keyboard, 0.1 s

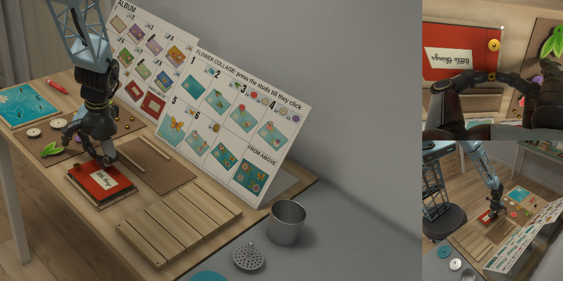R -236 812 997, -7 100 6, -71 -9 70, 14, tips 0 -21 157, 30 103 172, 0 16 160, -30 104 172. Base. Camera 1666, 6 59 81, 100 -10 0

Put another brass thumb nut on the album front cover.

> w1 e12 x13
